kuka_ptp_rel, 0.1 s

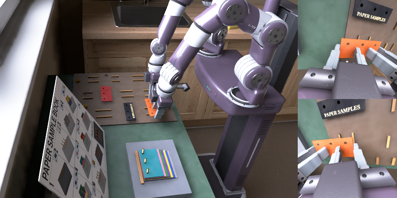R joints -26 12 42 101 42 19 -12, 369 17 868, 7 27 -96, 0 -96 -27, 33. L joints -4 0 55 101 39 25 -30, 370 107 870, 7 -27 -96, 0 -96 27, 38. Torso joints 670. Base. Camera 622 941 1555, -20 -79 -59, -98 19 8

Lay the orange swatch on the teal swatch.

R: PTP_REL {A1 -2.98, A2 2.97, A3 -3.33, A4 -1.00, A5 -2.84, A6 0.16, A7 5.82}
R: GRIP(31.0)
L: PTP_REL {A1 4.14, A2 -0.07, A3 -0.10, A4 -0.24, A5 -1.73, A6 0.98, A7 -2.47}
L: GRIP(36.9)
